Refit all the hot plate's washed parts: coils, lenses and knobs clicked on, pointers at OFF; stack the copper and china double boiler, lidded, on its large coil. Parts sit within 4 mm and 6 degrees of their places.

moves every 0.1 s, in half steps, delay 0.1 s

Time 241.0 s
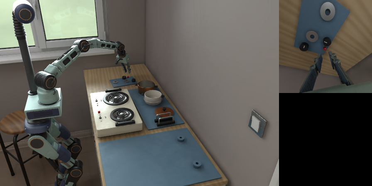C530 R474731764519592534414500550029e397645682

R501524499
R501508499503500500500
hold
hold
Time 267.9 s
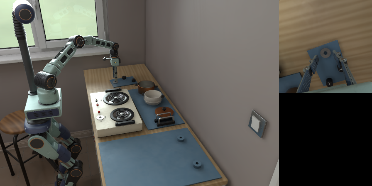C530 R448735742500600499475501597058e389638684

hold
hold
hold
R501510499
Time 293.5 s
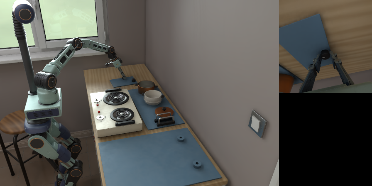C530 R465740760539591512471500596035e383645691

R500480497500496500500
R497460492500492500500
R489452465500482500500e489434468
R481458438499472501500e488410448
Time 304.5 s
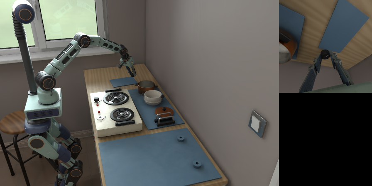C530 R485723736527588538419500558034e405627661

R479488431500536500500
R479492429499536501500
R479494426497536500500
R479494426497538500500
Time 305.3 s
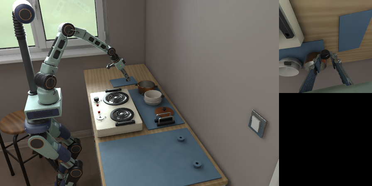C530 R476719705544588518463499593034e382609659

R477494427499538501500e451490515
R479494426499538501500
R479494426497538500500
R477494424499538499500
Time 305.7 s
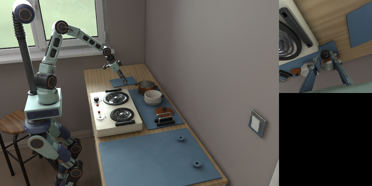C530 R471717688546589505491499600034e371606661

R477494427500536500500
R477494427499536501500
R477494427497538500500
R476494426497538500500
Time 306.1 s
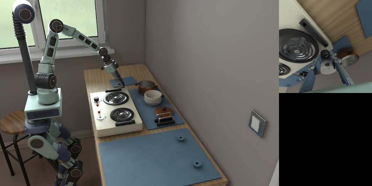C530 R466716672546589492519499598034e364605662

R476494426499538501500
R477494424500538500500
R476494426500538500500
R476494426497536500500
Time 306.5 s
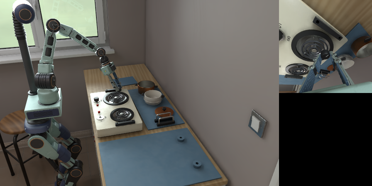C530 R460715655541589479547499588034e359605663

R477494427497536500500
R476494426500538500500
R476494426500538500500
R477494424499538501500
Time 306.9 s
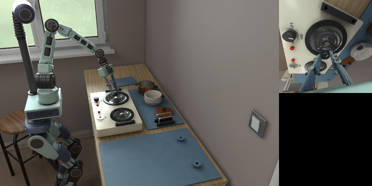C530 R455713639534589469569499572034e357605665

R477494424499538501500
R476494426500538500500
R474494427500536500500
R476492426497536500500
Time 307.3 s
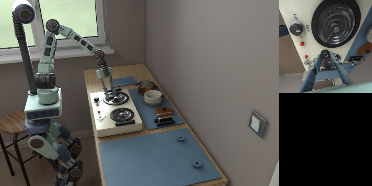C530 R450712623523589460587499549034e359607667

R476492426497538500500
R474494427500538500500
R476494426500538500500
R476494426500536500500
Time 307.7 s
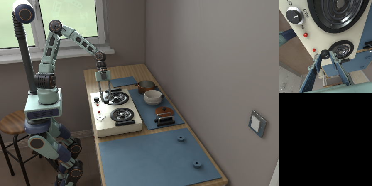C530 R444710606511589455597500523034e364608668

R476494426500538500500
R477498430500538500500
R479506437499538501500
R484522455499534501500
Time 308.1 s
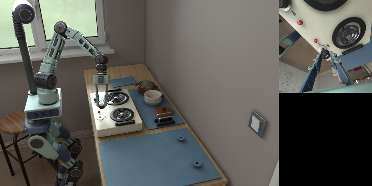C530 R439710591497589455600500494034e373610666

R489536471499532499500
R494538486499524499500
R498534496500512500500
R500520500500504500500
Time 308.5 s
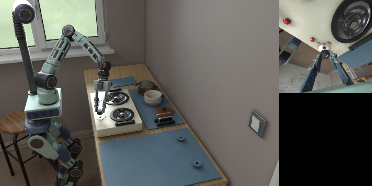C530 R437717585487589455596500473034e385617667

hold
hold
hold
R500508500
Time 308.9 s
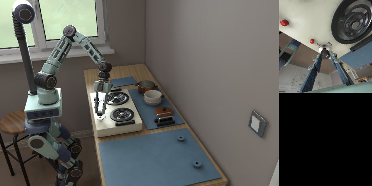C530 R437719585487589456596500472034e387618668

R499516499
R500522497
R501528499
R500530497
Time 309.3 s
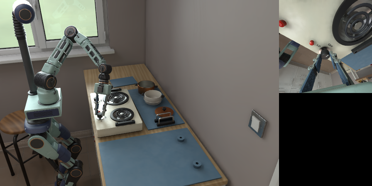C530 R437723585487589456596500472034e388619668

R498530496
R498530493
hold
hold
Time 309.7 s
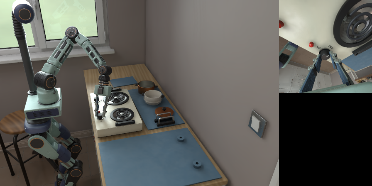C530 R437725585487588455596500473034e390620668

hold
R498516496
R500508497
R499502499
R500496500
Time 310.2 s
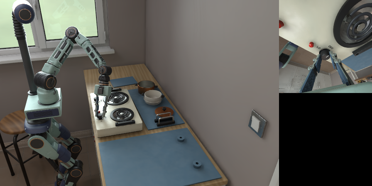C530 R437725585487588455596500473034e390620668

R500494500
hold
hold
R500494500501502499513
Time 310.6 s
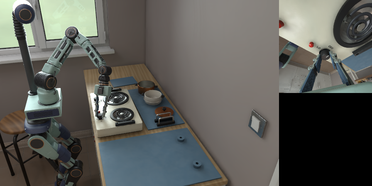C530 R437725585487589455596500473034e389620668

hold
hold
hold
R500492500
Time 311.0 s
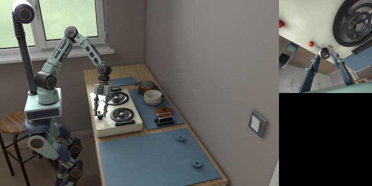C530 R437724585488589456596499472047e389619667

R500472500
R507460501500494500479
R517462499500480500500
R534474499499470501500
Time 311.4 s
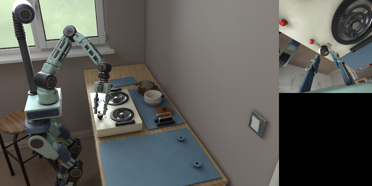C530 R438719585489589456597499474046e386617667

R552490499499464501500
R565500500500464500500
R569502499500464500500
R569504499500462500500
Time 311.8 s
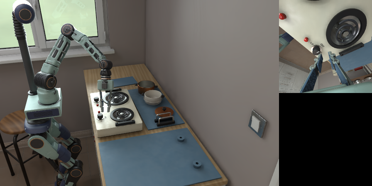C530 R448715585500589454600500499026e385614663

R572504501500462500500
R571502500500462500500
R569502499500462497500
R569504499500462497500
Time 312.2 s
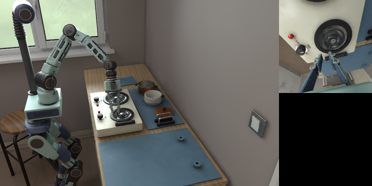C530 R464716585512589455596501527026e390613657

R569504501501464499500
R569504501500464500500
R568502500500462500500
R568502500501462499500
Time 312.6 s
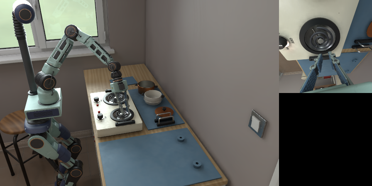C530 R479717585524589460585500552026e395612649

R568502500501462499500
R568502500501464499500
R571504500501464499500
R571504500501462499500
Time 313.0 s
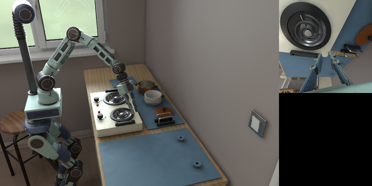C530 R494717585534589469567500574026e401612638

R568504500501462499500
R567502502501462499500e531516449
R567504502501464499500e532522451
R567504502501464499500
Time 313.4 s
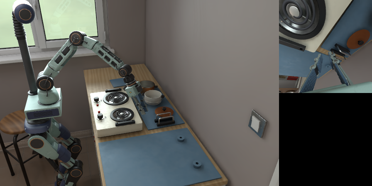C530 R509718585542589480544500590026e408615626

R569504499500462500500
R568504500499462499500
R569506501500462497500
R568504500501464499500
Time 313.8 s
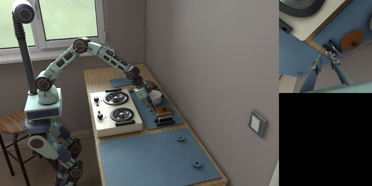C530 R524718585545589492517500599026e416622615

R568504500501464499500
R561510502501464499500
R548518501501466499500
R533524500501472499500
